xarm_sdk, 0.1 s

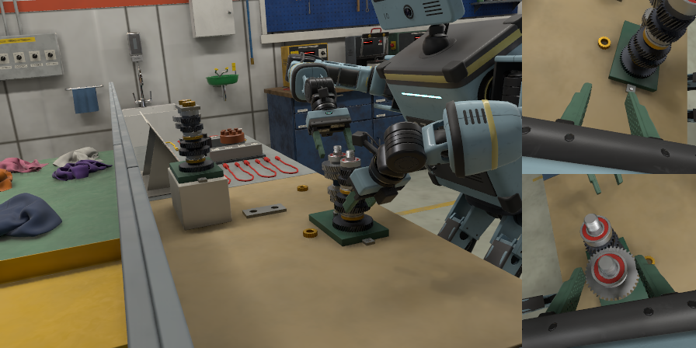R 436 17 202, 12 69 -71, 99 -16 0, 70. L 501 246 137, 6 -71 -71, -100 -9 1, 47. Base. Camera 969 1089 475, -28 -92 -26, -95 31 -8
right.set_servo_cartesian([436.4, 17.1, 201.6, 179.8, -44.7, 80.7])
right.set_gripper_position(539)
left.set_servo_cartesian([501.2, 246.0, 137.4, 179.5, -45.2, -84.7])
left.set_gripper_position(366)
base.move(0.0, 0.0, 0.0)

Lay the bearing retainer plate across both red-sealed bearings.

right.set_servo_cartesian([441.9, -15.4, 212.7, 180.0, -43.6, 77.1])
left.set_servo_cartesian([508.2, 213.9, 126.4, 180.1, -44.9, -87.6])
base.move(0.0, -0.1, 0.0)
